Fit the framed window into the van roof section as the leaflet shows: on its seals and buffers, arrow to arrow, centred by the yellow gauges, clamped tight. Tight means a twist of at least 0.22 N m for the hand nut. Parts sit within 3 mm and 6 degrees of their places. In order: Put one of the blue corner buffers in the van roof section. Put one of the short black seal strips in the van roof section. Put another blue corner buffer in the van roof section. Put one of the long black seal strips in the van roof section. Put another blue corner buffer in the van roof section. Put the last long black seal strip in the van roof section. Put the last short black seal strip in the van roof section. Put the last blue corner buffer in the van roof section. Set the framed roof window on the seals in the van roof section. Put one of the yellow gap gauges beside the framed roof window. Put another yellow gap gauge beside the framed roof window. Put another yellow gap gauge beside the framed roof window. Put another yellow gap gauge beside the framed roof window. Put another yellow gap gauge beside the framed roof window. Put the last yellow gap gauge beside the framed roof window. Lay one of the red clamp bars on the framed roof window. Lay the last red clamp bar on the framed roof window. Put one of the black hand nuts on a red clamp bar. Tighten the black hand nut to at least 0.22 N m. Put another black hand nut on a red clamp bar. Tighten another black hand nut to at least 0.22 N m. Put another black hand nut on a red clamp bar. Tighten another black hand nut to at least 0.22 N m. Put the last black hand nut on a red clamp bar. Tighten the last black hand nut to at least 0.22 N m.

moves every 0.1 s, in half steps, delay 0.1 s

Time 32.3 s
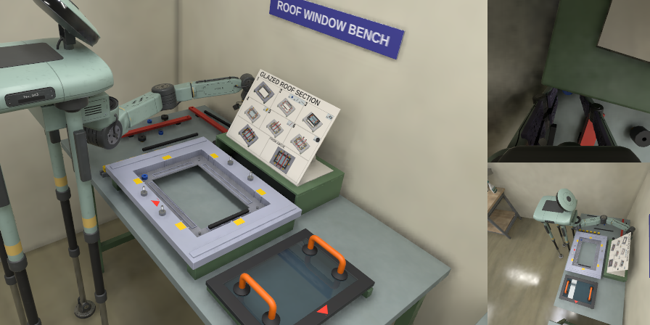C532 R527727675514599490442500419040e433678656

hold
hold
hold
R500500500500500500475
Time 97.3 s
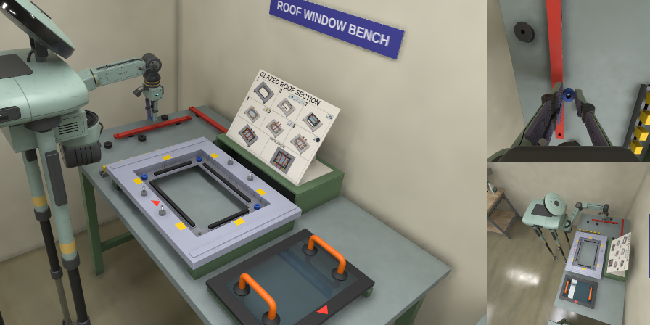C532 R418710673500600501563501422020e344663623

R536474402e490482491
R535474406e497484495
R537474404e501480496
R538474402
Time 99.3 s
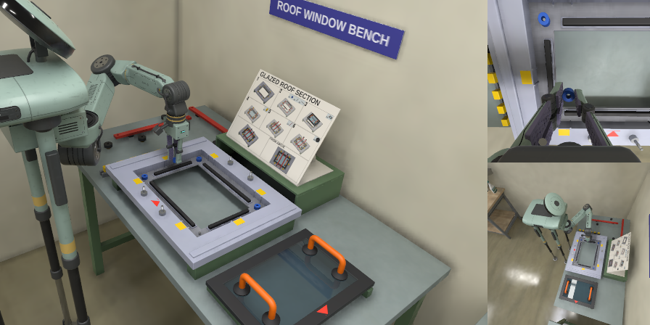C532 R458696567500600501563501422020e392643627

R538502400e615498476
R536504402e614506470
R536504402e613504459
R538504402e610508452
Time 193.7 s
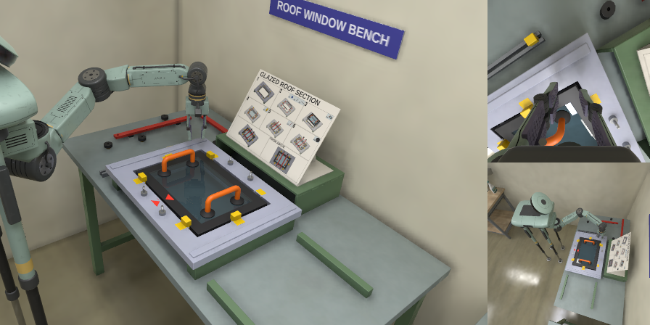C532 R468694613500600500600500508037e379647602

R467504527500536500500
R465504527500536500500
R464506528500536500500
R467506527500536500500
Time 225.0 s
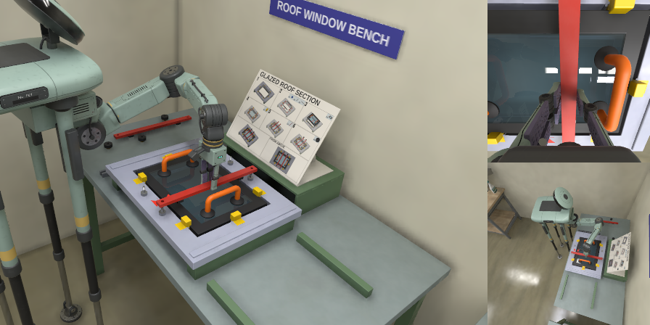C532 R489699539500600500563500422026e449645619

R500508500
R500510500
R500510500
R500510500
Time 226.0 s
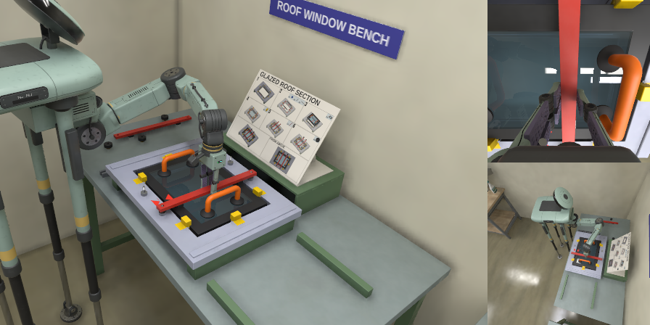C532 R489702539500600500563500422026e450647620

hold
R502500499
R506498501
R503498505
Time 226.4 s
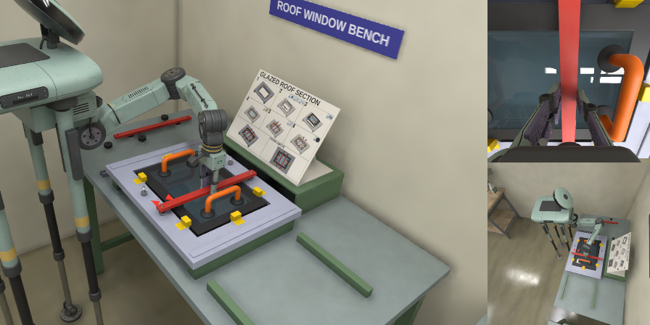C532 R489703538499600500563500422026e450647620

R499500504
R500502498
R499502496
R500500498
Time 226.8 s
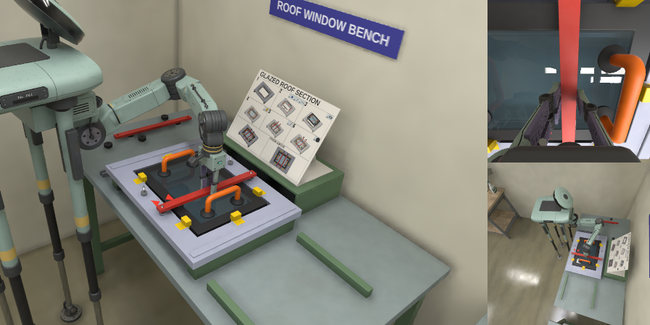C532 R489703538500600500563500422026e450647620

R500502502
R499504504
R500506502
R500504500
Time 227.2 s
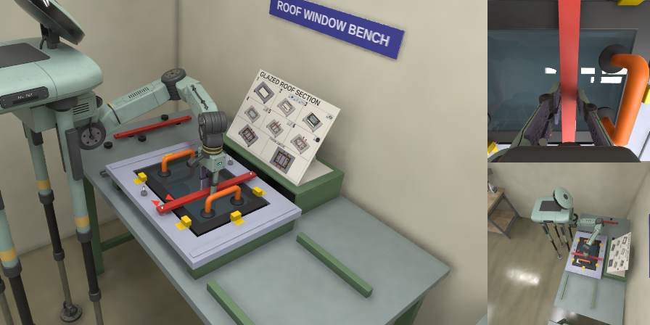C532 R489705539500600500563500422026e450648620

R500504500
hold
hold
R500498500
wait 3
R500500500500500500512
R500502500
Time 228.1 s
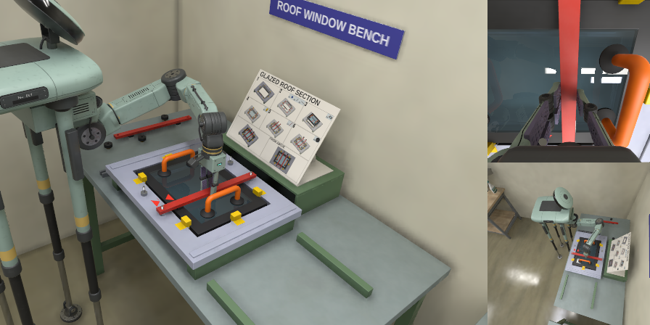C532 R489705539500600500563500422026e450648620

R500504500
hold
R500498500
R500486500
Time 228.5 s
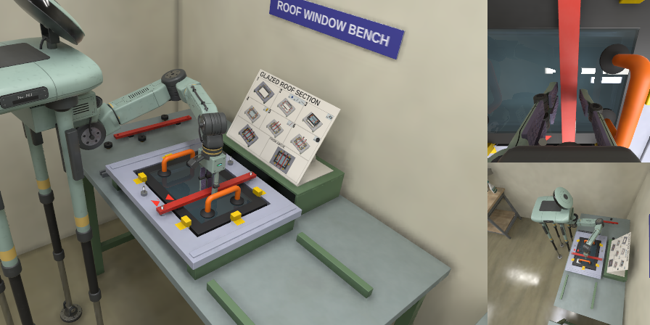C532 R489705539500600500563500422038e450648620

R497470503
R490452516
R482442533
R466446556e457474543
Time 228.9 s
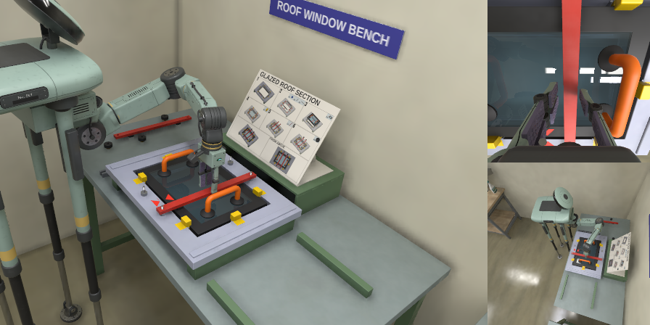C532 R488697541500600500563500422038e447645623

R456456572502500500508e442478560
R449458582e435486567
R449460584e430494568
R449464584e429500563
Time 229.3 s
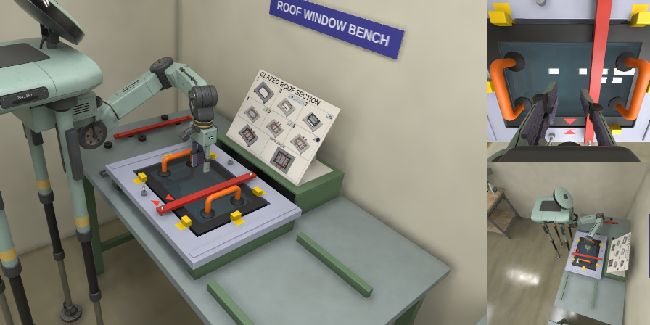C532 R477686559501600500563500422046e433642637

R448470586e425506562
R448482588
R445490592
R446496590
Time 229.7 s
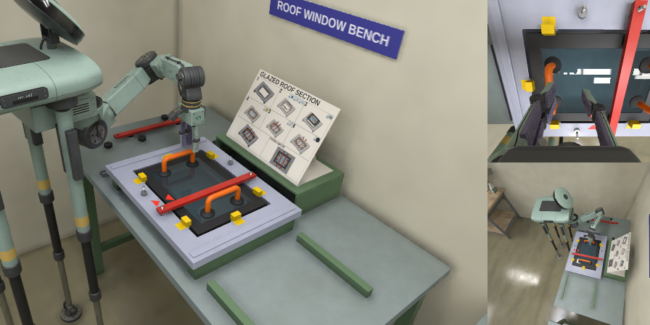C532 R466682576501600500563499422046e416645650

R445500592e398512548
R446506590e385504540
R446512590e380502531
R448518590e376502522
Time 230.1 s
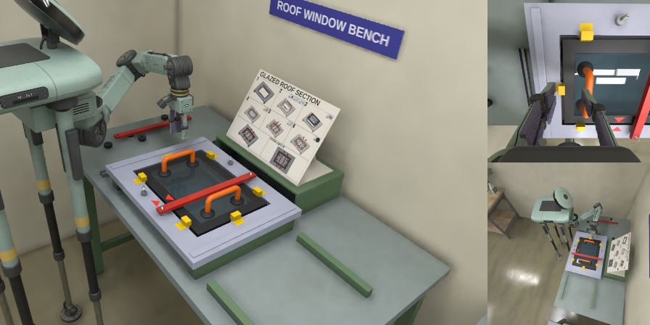C532 R454682596501600500563500422046e391648659

R448520588e374498509
R446522590e378510504
R446522588e384510495
R448524590e390514488
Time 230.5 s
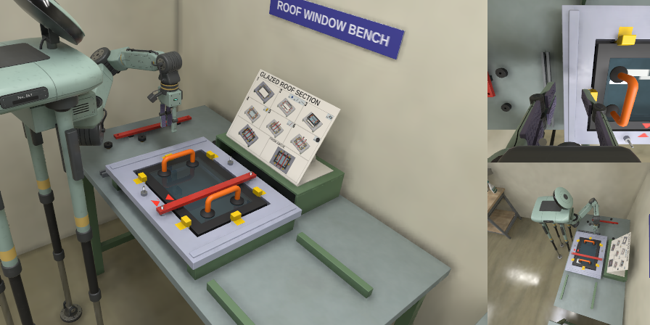C532 R441687618500600500563500422046e364649660

R448524588e394508479
R448524586e403508475
R448524588e411502468
R448526588e421514471
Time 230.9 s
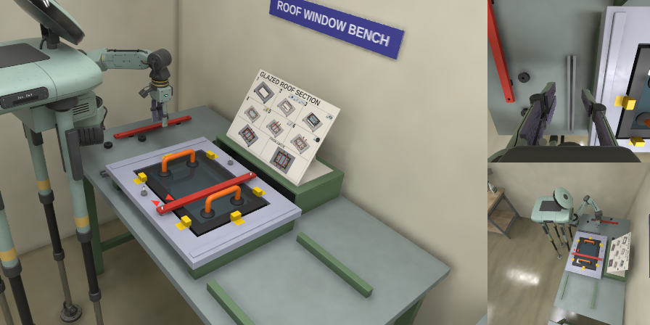C532 R431692634500600500563500422046e343652654

R446526588e430508467
R448526586e438502467
R448528588e449514473
R448528586e459528482
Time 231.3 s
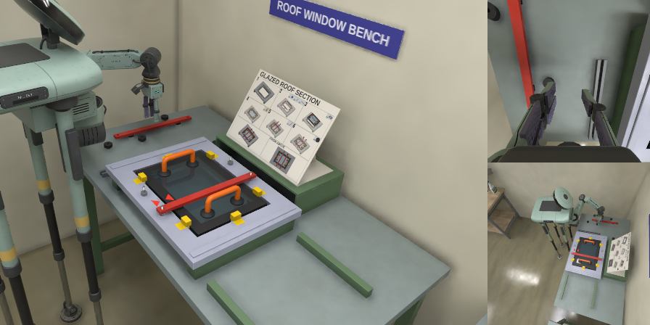C532 R417699656500600500563500422046e329655648

R451528585e466530486
R457526576e476528490
R462526565e481522491
R474528547
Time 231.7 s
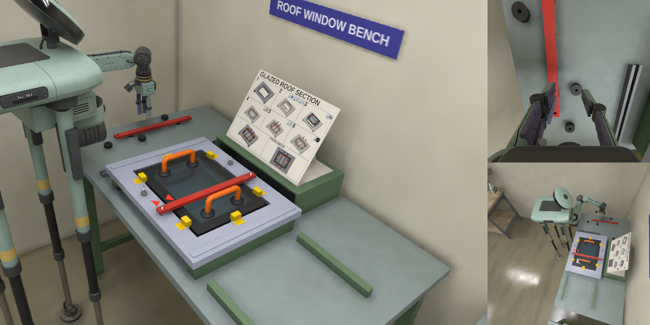C532 R408704671500600500563500422046e323661645

R484532531
R492528517
R496518507
R500510502
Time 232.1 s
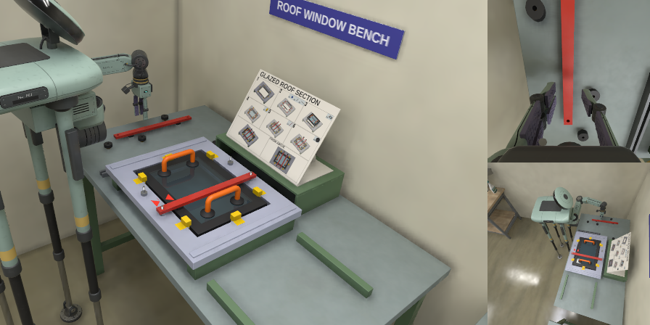C532 R404710677500600500563500422046e321665645

hold
hold
R502500500
R512506509
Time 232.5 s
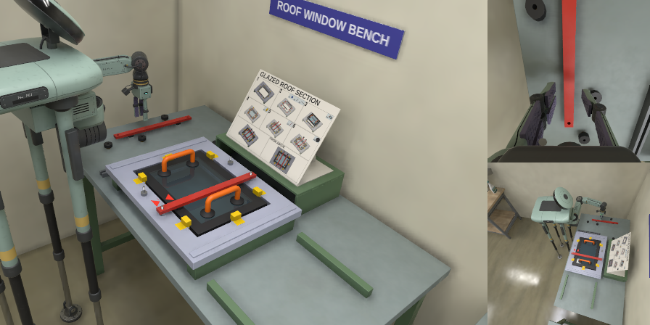C532 R405711677500600500563500422046e321665645

R522516518
R535526527
R542534533
R540542530e535512525
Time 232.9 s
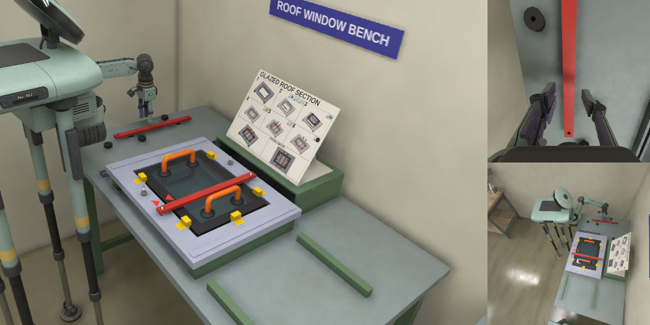C532 R411716683500600500563500422046e328668650

R533546524
R519540515
R511534507
R501522502
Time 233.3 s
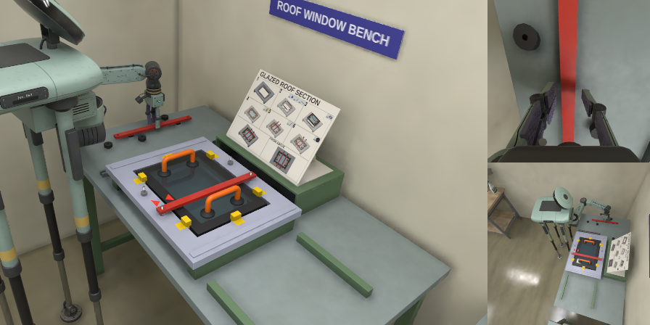C532 R416725686500600500563500422046e333671653

R500512502
hold
hold
R500500498500500500469
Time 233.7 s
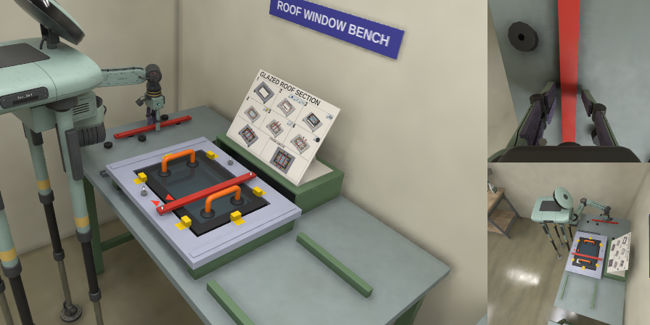C532 R416727687500600500563500422046e332672653

hold
R500500500
hold
hold
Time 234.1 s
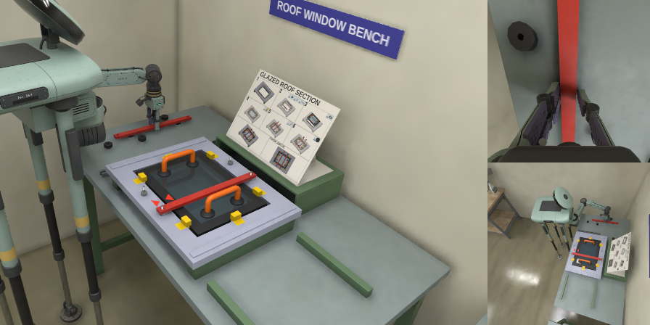C532 R416727687500600500563500422026e332672653

hold
hold
hold
hold
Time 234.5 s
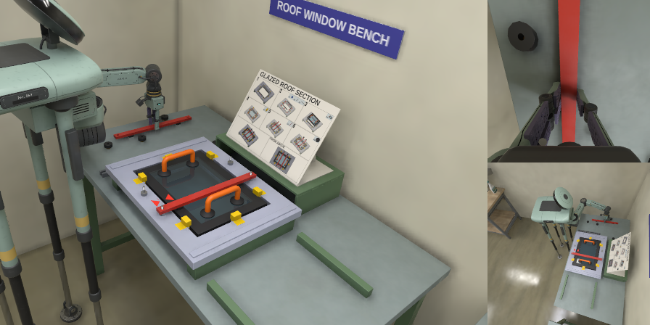C532 R416727687500600500563500422026e332672653

hold
R500486498
R504470493
R509448478e502470499
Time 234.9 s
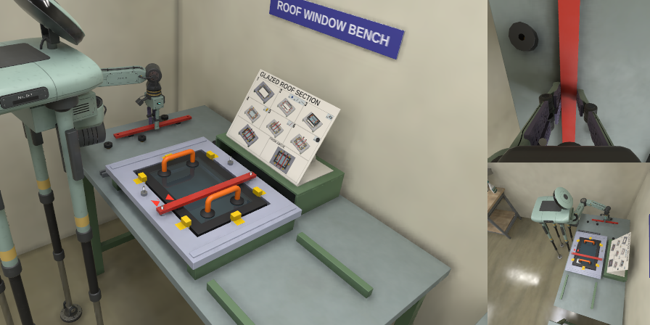C532 R417723685500600500563500422026e333671653

R516434459e508462500
R527436437500500500500e508462500
R536446420e518468504
R538454410e521468505
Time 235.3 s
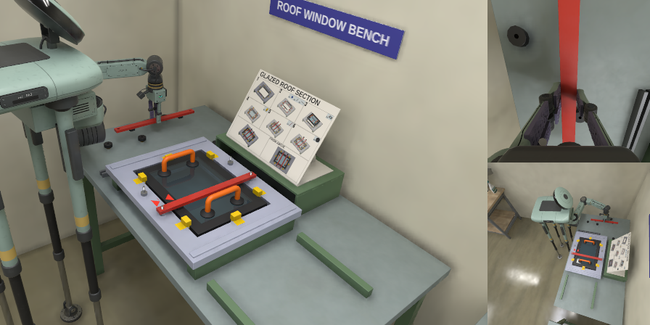C532 R423710671500600501563501423026e335663653

R539456406e527466507
R538460408e531468507
R540460409e537466509
R541460405e547462509
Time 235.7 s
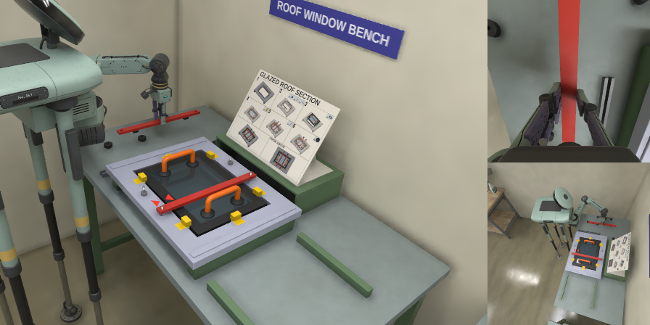C532 R432701650500600501563501423026e341655655

R541460405e550458508
R539462406
R538462408
R541464405
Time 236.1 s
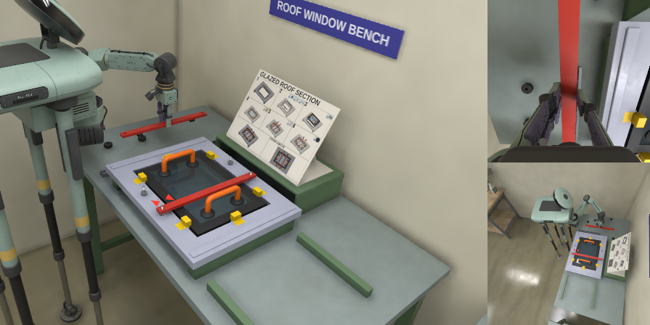C532 R440693630500600501563501423026e353646656

R541464405
R541466405e583478505
R541466407e591488505
R541468407e602494502
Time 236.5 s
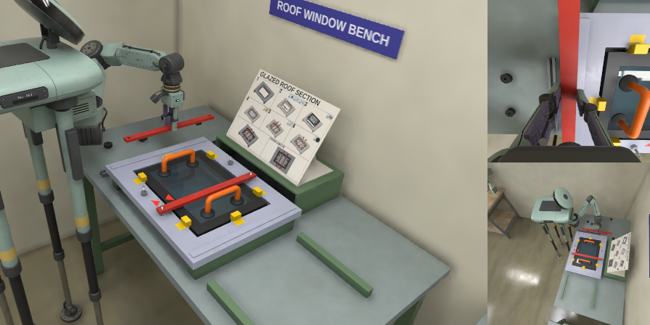C532 R450686609500600501563501423026e372640657

R541468407e602488494
R541470405e608492487
R542472403e608490477
R542482403e614500472
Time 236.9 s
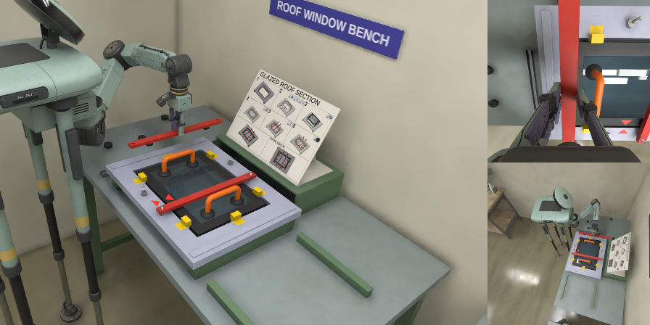C532 R459680588499600501563501423026e396637654

R542494403e612500463
R542510403e611512459
R539524406e599512456
R531540423
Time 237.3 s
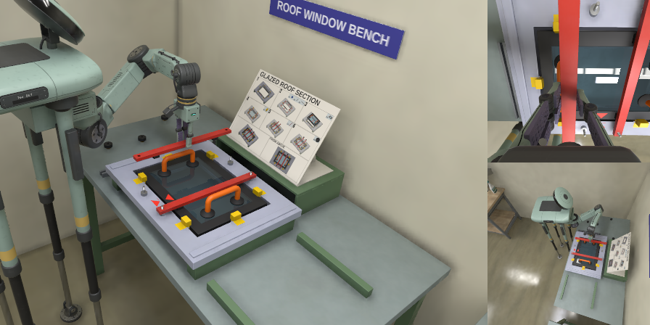C532 R467683570499600501563501423026e420639645

R524550444e558522473
R516552467e547548491
R508548485e529544501
R501536496
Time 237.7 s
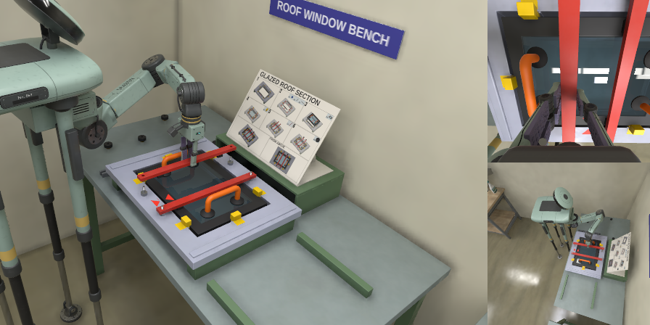C532 R470694561500600500563501422026e430646641

R500522500
R500510500
hold
hold
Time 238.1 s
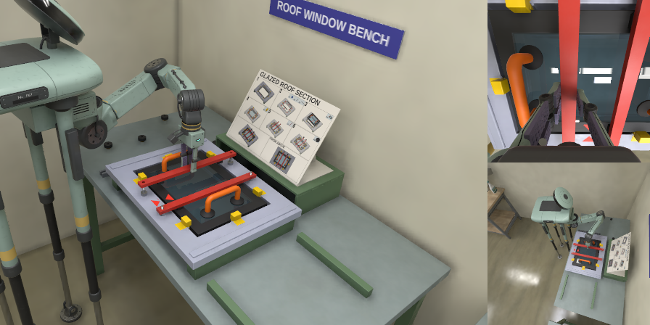C532 R470697561500600500563500422026e431647642

hold
R501502502
R501506502
R500508500
R500508500
R500510500
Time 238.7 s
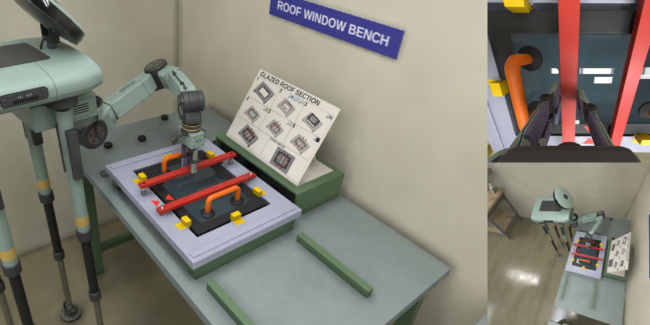C532 R471699562500600500563500422026e431648642

R498510500
R498508500
R500508500
R500508500
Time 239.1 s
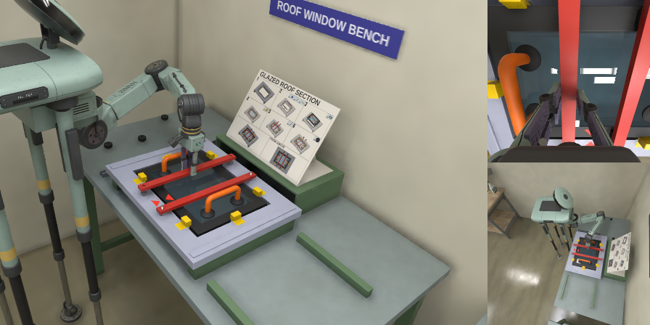C532 R470702562500600500563500422026e431650642

hold
R500498500
hold
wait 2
R496500501
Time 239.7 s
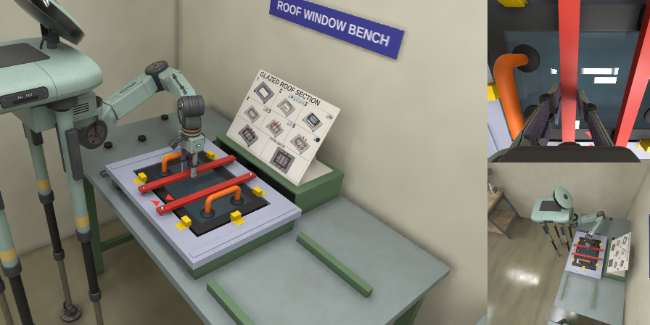C532 R470703562500600500563500422026e431650642

R496502501
R504502499
R508502500
R503502503
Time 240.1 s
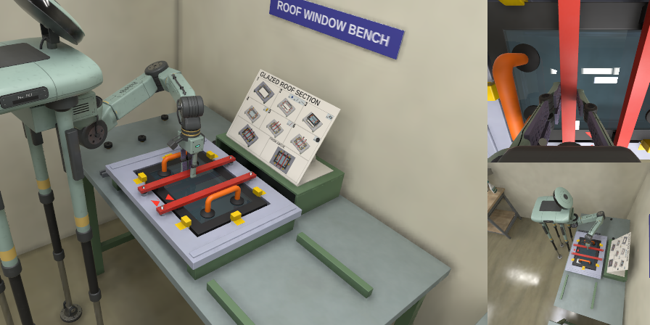C532 R471703562500600500563500422026e432650642

R497500503
R499500498
R499500494
R499502498
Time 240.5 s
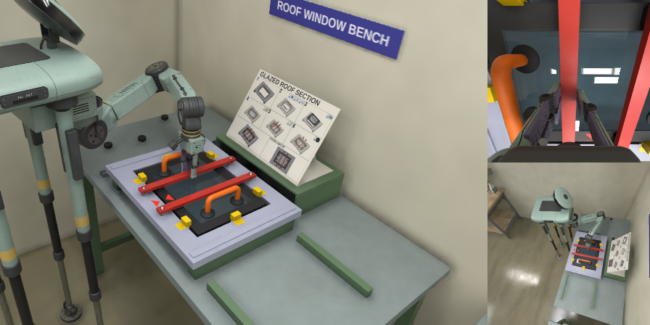C532 R470704561500600500563500422026e432651642

R500502502
R501502502
R500502500
R500502500
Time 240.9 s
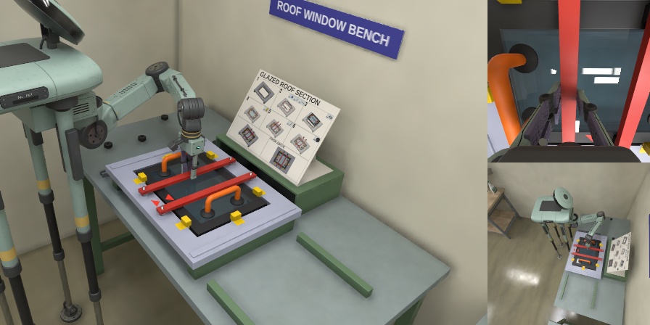C532 R470705562500600500563500422026e432651643

R500504500
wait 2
R500506500500500500512
R500502500
R500490500
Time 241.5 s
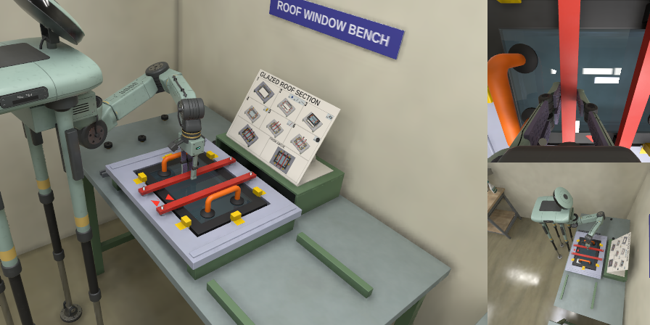C532 R470705561500600500563501422036e432651643

R500470502
R499444506
R496426509500500500518
R492422525500498500500
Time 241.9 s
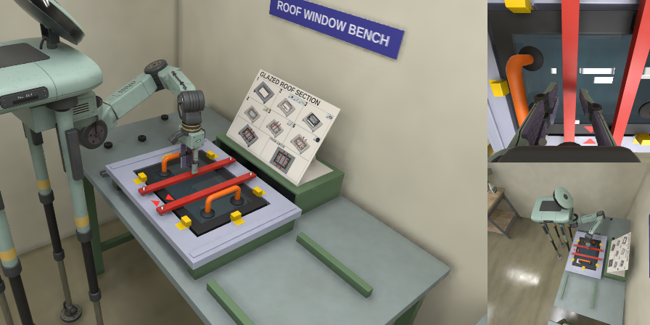C532 R470694563500600500563500422041e430647642

R487432544
R479456569500496500500e442494537
R472478590e424508550
R468490601500496500500
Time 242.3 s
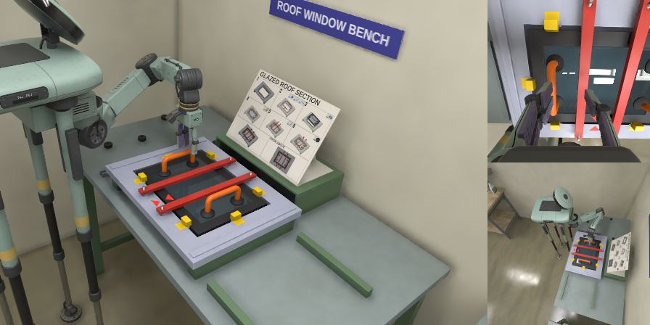C532 R466683577501600500565499424056e417646650

R469494606502494500500e404512547
R471498602501494502500e397498537
R469504602501494502500e393492528
R467510603e392496521
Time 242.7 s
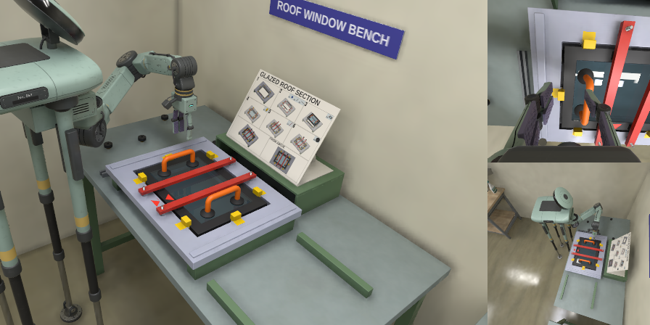C532 R459683600500600500568500427056e395648659

R468516601502496500500e403512518
R469520602500494500500e403508510
R472520600500494500500e413510504
R469520602502494500500e417504496
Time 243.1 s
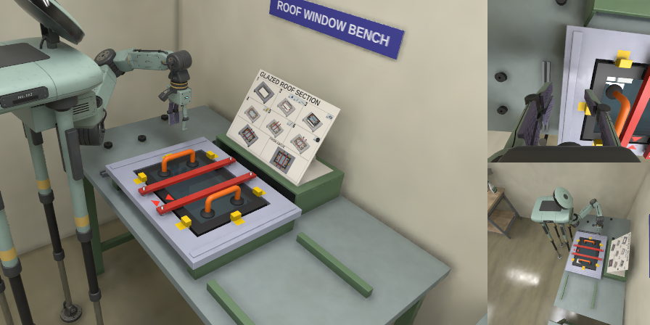C532 R452687622500600499571499429056e373650661

R469522602502496500500e422500492
R470522600502496500500e433510494
R470524600502494500500e441504490
R471524602502494500500e444496486
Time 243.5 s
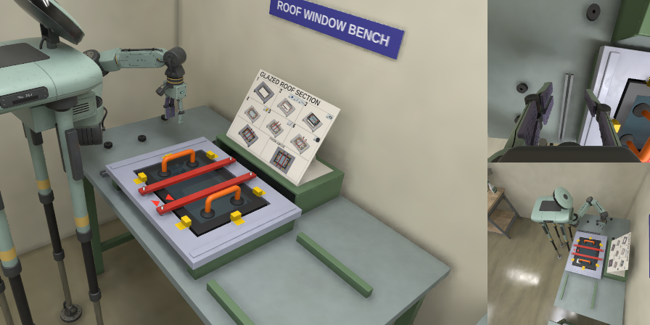C532 R445692644500600499573500432056e358651659

R469524602502494500500e455504489
R470524600500494500500e464520496
R472526598500496500500e473526500
R472528600502496500500e479526501
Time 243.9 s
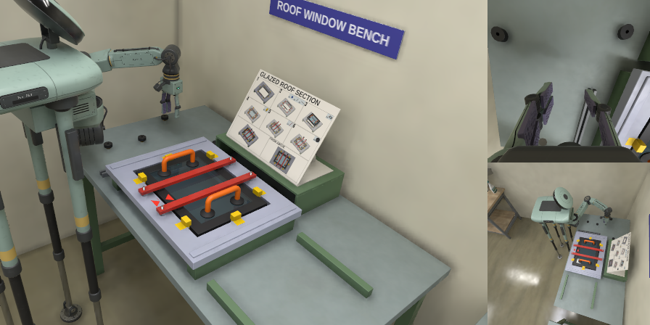C532 R438697666500600499576499435056e350655658

R470528600502494500500e482522500
R469528602502494500500
R472528600502496500500
R473530596502496500500
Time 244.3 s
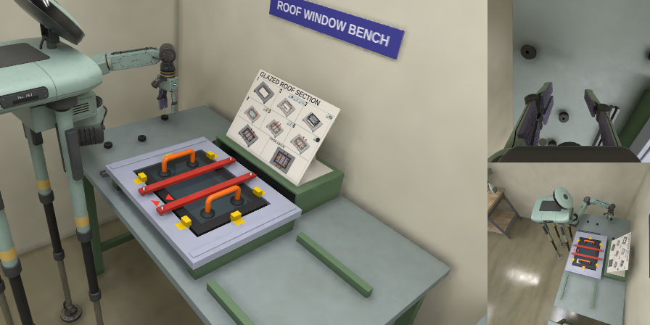C532 R431703688500600499578499438056e347660659

R473530594502494499500e505516505
R475528589502494499500e511512507
R479528577e515512508
R486532556502498500500
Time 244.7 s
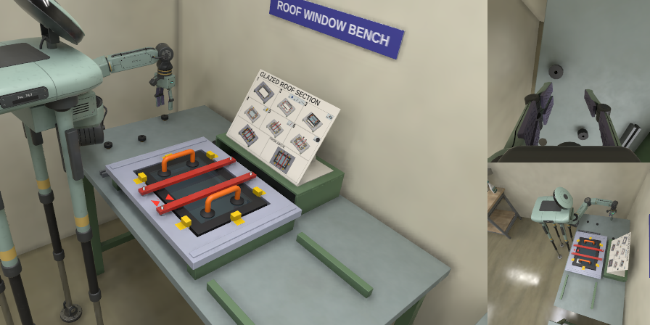C532 R425710707501600499580499440056e349663660

R491534539
R497528520
R500520508
R501510502
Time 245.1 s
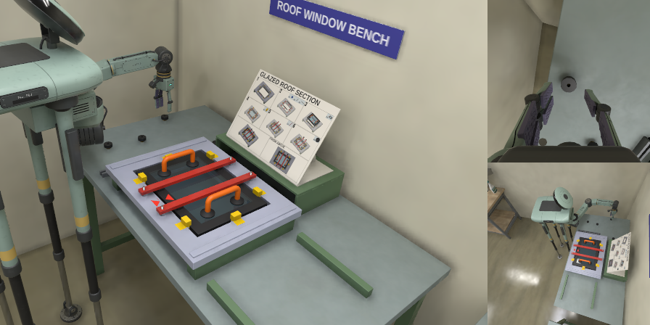C532 R423716713500600499581499441056e350667661

hold
hold
R502514500
R502530500
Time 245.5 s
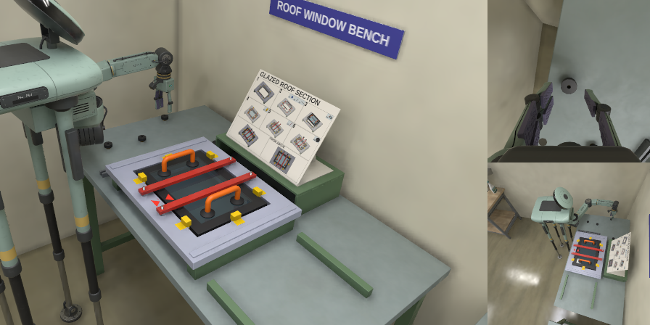C532 R423718713500600500581500441056e350668661

R502540500
R502540500502498500500
R500536500e494510499
R500528500500500500500
